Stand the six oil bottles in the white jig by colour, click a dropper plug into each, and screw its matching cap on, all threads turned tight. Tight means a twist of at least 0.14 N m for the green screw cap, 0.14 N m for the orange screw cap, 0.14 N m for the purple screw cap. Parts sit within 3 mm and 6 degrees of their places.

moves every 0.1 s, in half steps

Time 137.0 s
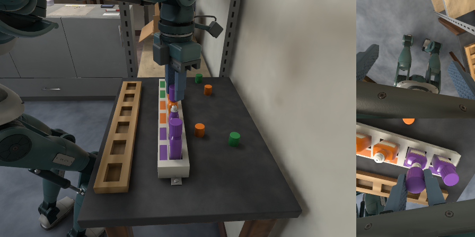C538 R497568356500600499553499415027e442501308 L393501499499600500582500443110e320459490

R500500500500500500500
R500500500
R500502500
R500516500
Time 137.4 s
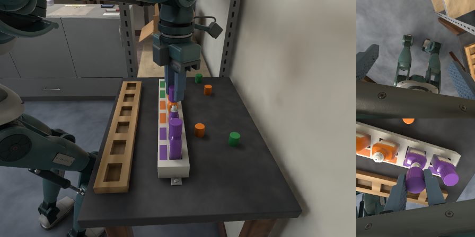C538 R497569356500600499553499415027e442501307 L393501499499600500582500443110e319459490

R500530498
R500532498
R500526500
R498522500
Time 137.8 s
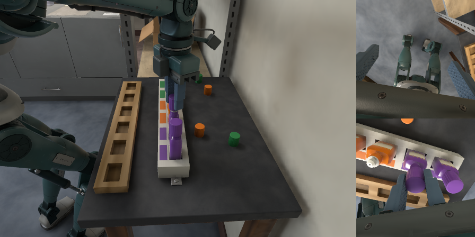C538 R497574355500600499553499415027e443502308 L393501499499600500582500443110e319459490

R498520500
R500516500
R502508500
R500504500
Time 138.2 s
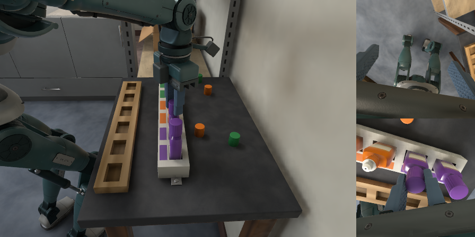C538 R497578356500600499553499416027e444502308 L393501499499600500582500443110e319459490

hold
R500500500
hold
R500500500500508500500
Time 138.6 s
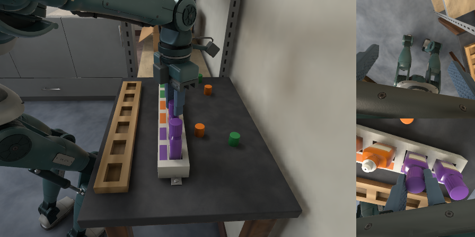C538 R497579356500600499553499415027e444502308 L393501499499600500582500443110e319459490

R500500500500546500500e500502500
R500500500500588500500
R500500500500606500500
R500500500500608500500e503492504
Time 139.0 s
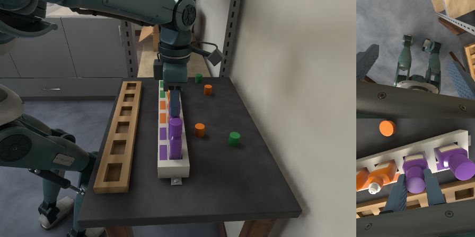C538 R497579356500600499501499400027e444501308 L393501499499600499582500443110e320459490

R500500500500610500500
R500500500500612500500e503494504
R500500500500610500500
R500500500500610500500
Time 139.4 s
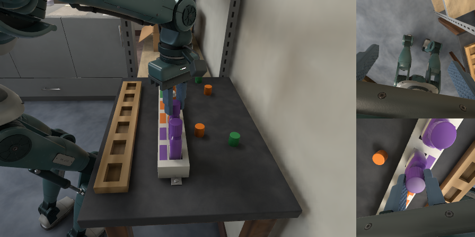C538 R497579356500600499420499439027e445499309 L393501499499600500582500443110e320459490

R500500500500610500500e503492504
R500500498500612500500
R500500498500612500500
R500500500500612500500e501488504
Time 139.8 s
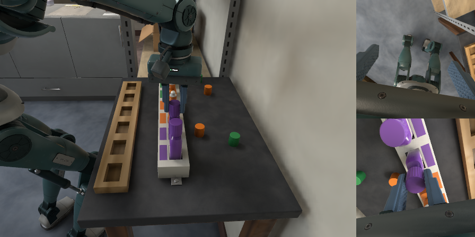C538 R498579356500600499402500519027e445496310 L393501499499600500582500443110e320459490

R500500500498610502500
R500500500500612502500e503492504
R498500498500612500500
R498500498498606500500
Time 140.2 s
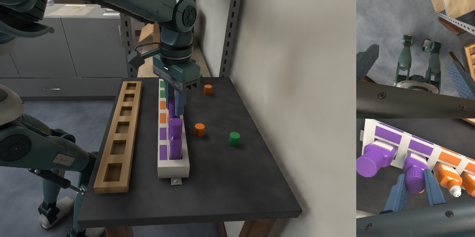C538 R498579356500600499440501580027e445494311 L393501499499600500582500443110e320459490

R498500500498582500500e505494505
R500500500498554502511
R500500498500526502500
R500500500500508500500
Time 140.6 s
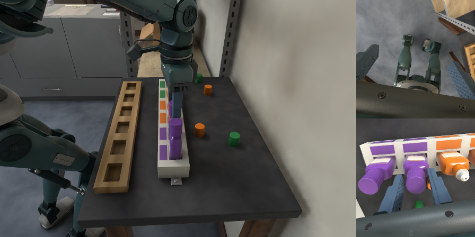C538 R498579356500600499480501598038e446493312 L393501499499600500582500443110e320459490

hold
R500500500500492500500
R500500500500458500500
R500500500500420500500
